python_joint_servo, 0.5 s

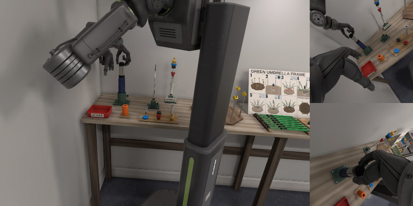R joints 94 11 -128 67 105 -82 167, 553 -132 267, 10 19 -98, -43 -87 -22, 38, tips 13 14 105, 20 65 105, 6 64 106, -9 33 55, -18 33 50. L joints 11 51 -31 138 51 -71 3, 356 130 302, 0 0 -100, -58 81 0, 81, tips 13 11 103, 20 -89 104, 5 -90 105, -8 -34 55, -18 -33 50. Torso joints 922. Base. Camera -380 720 545, 56 -73 -39, -77 -63 6
right.servo_j([1.647, 0.195, -2.240, 1.175, 1.825, -1.423, 2.921])
right.gripper.move(0.038)
right.move_thumb(0.013, 0.014, 0.105)
right.move_index(0.020, 0.065, 0.105)
right.move_middle(0.006, 0.064, 0.106)
right.move_ring(-0.009, 0.033, 0.055)
right.move_little(-0.018, 0.033, 0.050)
left.servo_j([0.196, 0.898, -0.547, 2.415, 0.888, -1.231, 0.045])
left.gripper.move(0.081)
left.move_thumb(0.013, 0.011, 0.103)
left.move_index(0.020, -0.089, 0.104)
left.move_middle(0.005, -0.090, 0.105)
left.move_ring(-0.008, -0.034, 0.055)
left.move_little(-0.018, -0.033, 0.050)
torso.move(0.922)
base.move(0.000, 0.000, 0.000)

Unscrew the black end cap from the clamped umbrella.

right.servo_j([1.667, 0.188, -2.268, 1.193, 1.829, -1.404, 2.881])
right.gripper.move(0.015)
right.move_thumb(0.013, 0.020, 0.105)
right.move_index(0.020, 0.057, 0.105)
right.move_middle(0.006, 0.058, 0.105)
right.move_ring(-0.008, 0.033, 0.055)
right.move_little(-0.017, 0.033, 0.050)
left.servo_j([0.200, 0.898, -0.544, 2.417, 0.892, -1.235, 0.047])
left.move_thumb(0.013, 0.010, 0.103)
left.move_middle(0.006, -0.090, 0.105)
left.move_ring(-0.008, -0.034, 0.056)
torso.move(0.920)
